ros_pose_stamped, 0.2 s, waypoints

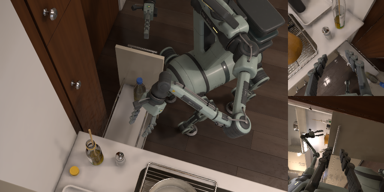R 332 -209 312, 55 84 -4, -3 -2 -100, 27. L 634 288 490, 49 13 -86, 25 -97 0, 62. Camera 856 737 1762, -21 -39 -90, -88 47 0
right_pose: {position: {x: 0.3323, y: -0.2094, z: 0.3123}, orientation: {x: -0.689, y: 0.208, z: -0.195, w: 0.667}}
right_gripper: {position: 0.0269}
left_pose: {position: {x: 0.6337, y: 0.2883, z: 0.4904}, orientation: {x: -0.958, y: -0.123, z: -0.258, w: 0.034}}
left_gripper: {position: 0.0622}

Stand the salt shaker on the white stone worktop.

finished: true
